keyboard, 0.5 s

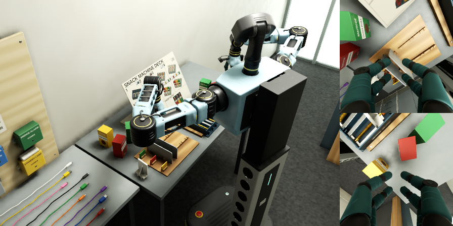R 354 983 1556, 0 100 0, -27 0 96, 16, tips 18 -16 131, 19 16 131, -19 16 131, -19 -16 131. L -56 998 1150, 6 100 -7, 97 -4 23, 21, tips 19 19 131, 19 -19 131, -19 -19 131, -19 19 131. Base. Camera 1948, 0 63 78, 100 -1 0

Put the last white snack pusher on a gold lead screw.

L> a37 f10 s103 i2 q20 j2
